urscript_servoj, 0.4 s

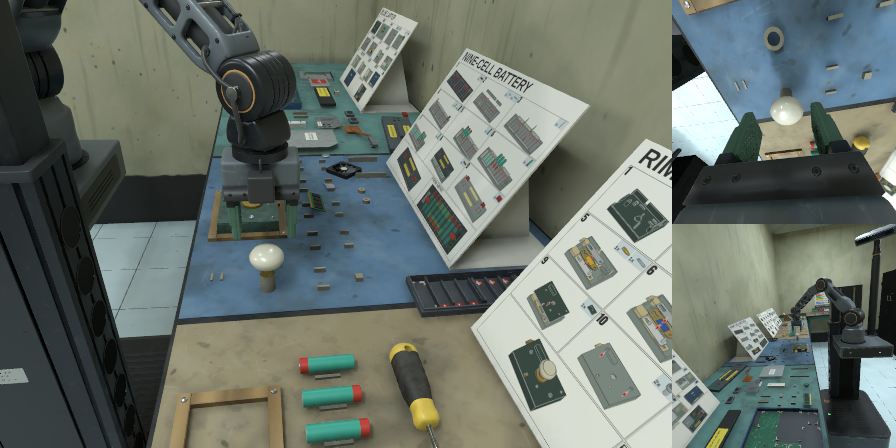R joints 126 36 93 0 51 -125, -230 -405 903, 0 0 -100, 0 -100 0, 62. Torso joints 479. Base. Camera -768 -420 1225, 85 -13 -51, -13 -99 4
servoj([2.1906, 0.6268, 1.6256, -0.0004, 0.8858, -2.1885])
rq_move(88)
set_torso([0.479])
set_base([0.000, 0.000, 0.0000])

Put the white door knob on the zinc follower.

servoj([2.1924, 0.6292, 1.6222, -0.0003, 0.8868, -2.1903])
set_base([-0.019, 0.000, 0.0146])
